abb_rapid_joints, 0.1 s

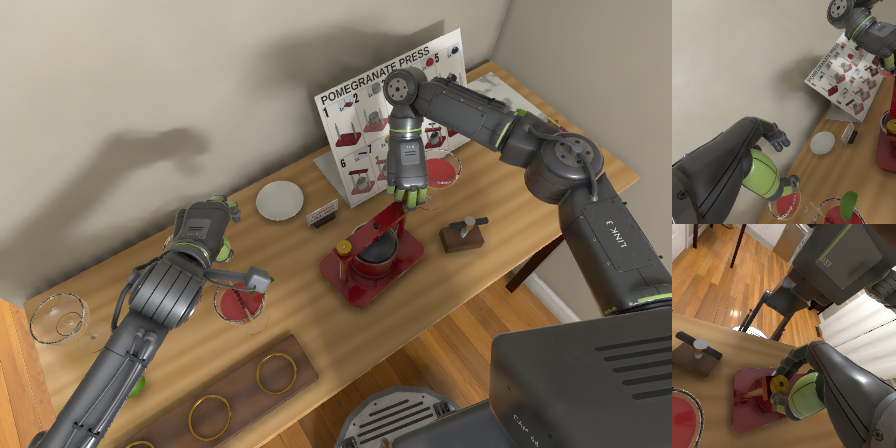R joints 93 11 -95 46 125 -112 -128, 507 -95 194, 1 3 -100, -98 22 0, 26, tips 15 27 124, 24 68 125, 6 68 125, -10 40 65, -22 39 59. L joints 111 79 -94 126 73 -53 36, 471 262 307, 30 -10 -95, -89 32 -31, 44, tips 15 -18 124, 24 -77 125, 7 -76 125, -10 -41 66, -21 -40 59. Torso joints 459. Base. Camera 96 190 915, 48 -15 -87, -33 -94 -2
T_ROB_R: MoveAbsJ [93.4,11.2,-94.9,46.1,124.8,-111.9,-127.6], vmax, fine, tool0;
T_ROB_R: g_MoveTo 25.9;
T_ROB_R: Set_thumb [15.4,26.6,123.9];
T_ROB_R: Set_index [23.6,67.6,125.1];
T_ROB_R: Set_middle [6.3,67.5,124.7];
T_ROB_R: Set_ring [-9.8,40.1,65.4];
T_ROB_R: Set_little [-21.6,38.9,59.1];
T_ROB_L: MoveAbsJ [110.7,79.3,-94.4,126.2,72.9,-52.6,35.9], vmax, fine, tool0;
T_ROB_L: g_MoveTo 43.8;
T_ROB_L: Set_thumb [15.0,-17.7,124.2];
T_ROB_L: Set_index [24.1,-76.5,125.1];
T_ROB_L: Set_middle [6.7,-76.5,124.9];
T_ROB_L: Set_ring [-9.9,-40.5,66.0];
T_ROB_L: Set_little [-21.1,-39.5,59.5];
Set_torso [458.7];
Set_base [0.0,0.0,0.0];

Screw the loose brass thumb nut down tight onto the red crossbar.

T_ROB_R: MoveAbsJ [93.2,12.2,-94.5,47.1,125.4,-110.7,-125.1], vmax, fine, tool0;
T_ROB_R: g_MoveTo 26.2;
T_ROB_R: Set_thumb [15.4,22.8,124.1];
T_ROB_R: Set_index [23.9,63.8,125.1];
T_ROB_R: Set_middle [6.7,65.1,125.1];
T_ROB_R: Set_ring [-9.8,40.1,66.8];
T_ROB_R: Set_little [-21.0,39.0,58.7];
T_ROB_L: MoveAbsJ [110.7,79.3,-94.3,126.2,72.9,-52.6,36.0], vmax, fine, tool0;
T_ROB_L: Set_thumb [15.1,-17.7,124.3];
T_ROB_L: Set_index [24.1,-76.6,125.1];
T_ROB_L: Set_ring [-9.9,-40.4,65.6];
T_ROB_L: Set_little [-20.8,-39.6,59.5];
